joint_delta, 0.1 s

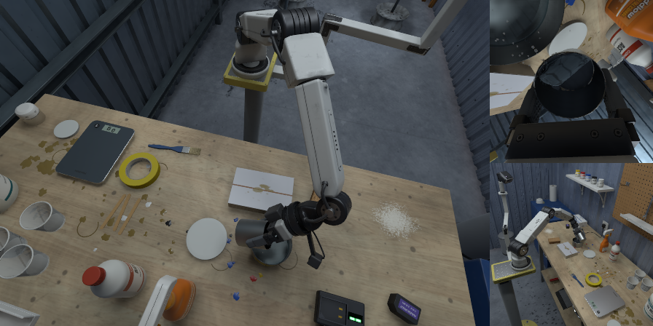R joints -30 57 64 -48 73 164, 674 166 121, 27 -66 -70, 83 -20 51, 63. Camera 808 158 663, -49 -11 -87, -26 96 2

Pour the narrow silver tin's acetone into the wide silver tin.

R488523481462534506492
